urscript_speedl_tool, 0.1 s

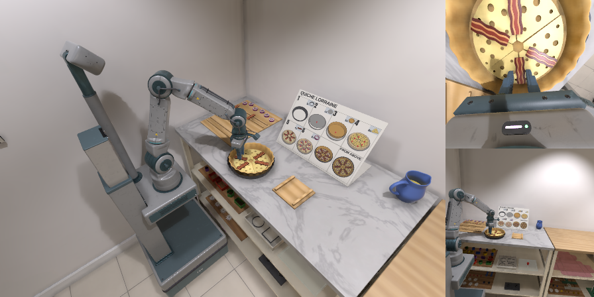R 14 781 842, 0 100 1, -41 0 -91, 26. Base. Camera 820, -7 65 75, 99 10 0

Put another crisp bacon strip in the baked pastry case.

speedl(in_tool([-0.055, -0.112, -0.096, 0.00, 0.00, -0.31]), a=5)
rq_move(194)
set_base([0.000, 0.000, 0.00])
